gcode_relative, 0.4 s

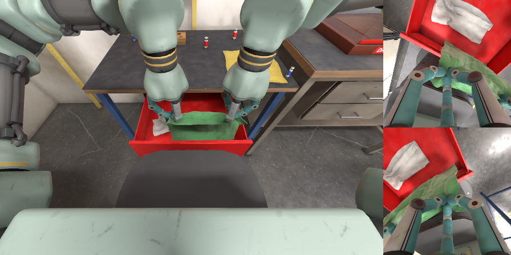R 345 -123 897, 0 0 -100, -87 -50 0, 3, tips 0 -9 144, 7 5 143, -8 6 143. L 345 47 897, 1 0 -100, 87 -50 1, 0, tips 0 7 144, 10 -6 144, -5 -3 143. Base. Head 0 55. Camera 105 -9 1185, 56 1 -83, 0 -100 -1

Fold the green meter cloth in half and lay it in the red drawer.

T1 G91 G1 X-11.0 Y-0.3 Z1.5 A0.0 B0.0 C0.0 S0.0
T2 G91 G1 X-10.8 Y0.8 Z1.5 A0.0 B0.0 C0.0 S0.0
